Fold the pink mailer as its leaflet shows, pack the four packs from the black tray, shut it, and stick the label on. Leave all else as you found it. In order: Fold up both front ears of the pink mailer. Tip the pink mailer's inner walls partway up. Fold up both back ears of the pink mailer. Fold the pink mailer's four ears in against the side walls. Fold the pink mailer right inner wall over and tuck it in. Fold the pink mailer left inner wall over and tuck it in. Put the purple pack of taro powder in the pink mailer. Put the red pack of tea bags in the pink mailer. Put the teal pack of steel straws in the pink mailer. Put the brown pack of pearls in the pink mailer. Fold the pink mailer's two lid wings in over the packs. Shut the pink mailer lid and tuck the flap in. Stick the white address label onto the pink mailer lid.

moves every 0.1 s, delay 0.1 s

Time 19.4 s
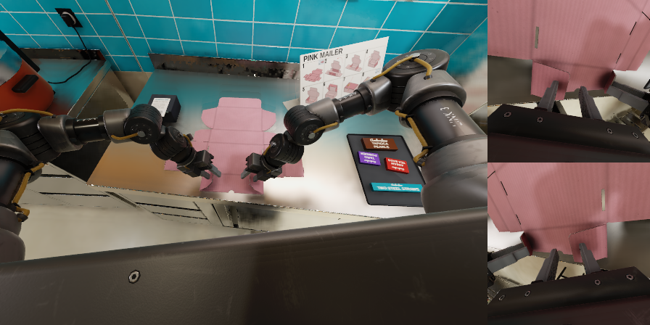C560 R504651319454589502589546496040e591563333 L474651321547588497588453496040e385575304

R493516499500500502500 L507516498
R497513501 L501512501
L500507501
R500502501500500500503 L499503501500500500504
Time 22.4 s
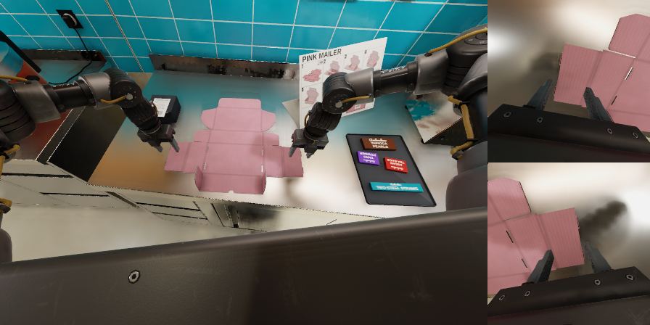C560 R555651345493600501600507495061e608546329 L425651351507600500600493495061e384557309

R501532500499500500500 L501532501
R501533500 L501533501
R500521501 L501520502
R496509500 L504509500
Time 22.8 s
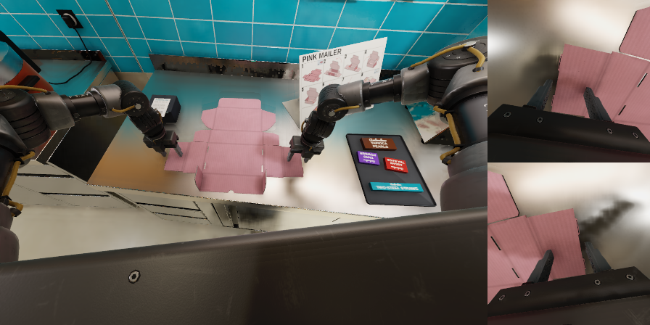C560 R556661345493600500600507495061e606553329 L425661351507600500600493495061e386563309

R492502499 L508503498
R489502499 L511503498
R490501500 L511502499499500499500
R492497501 L510498499
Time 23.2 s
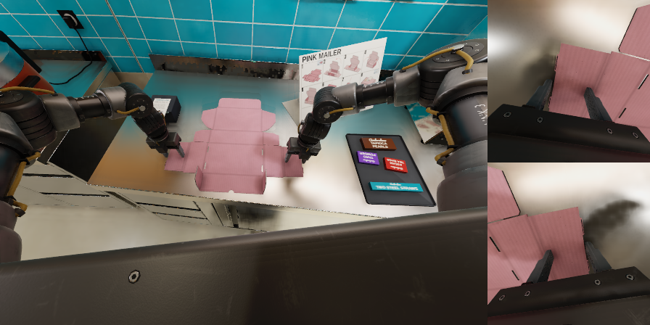C560 R554662345494600500600506495061e604555331 L427662352506600500600494495062e388565311

R494492501 L508493499500500498497
R493485500501500502497 L508486500
R490480499 L509480500
R486477500 L514477499
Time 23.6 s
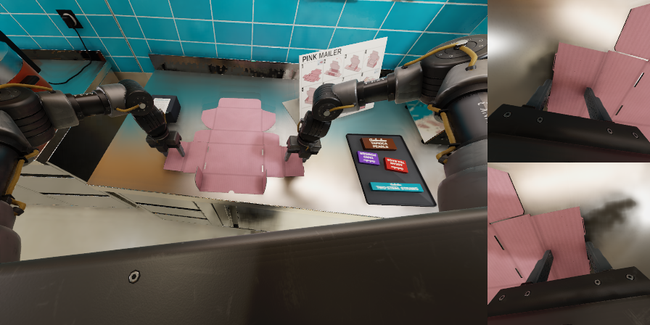C560 R553659345495600501600505495062e603553331 L427659351505600500600495495062e388563311

R482476501 L518476499
R476477502e489483505 L523478499e502494501
R472479502500499503500 L528480499e509489507
R468483502500499503507 L532484499
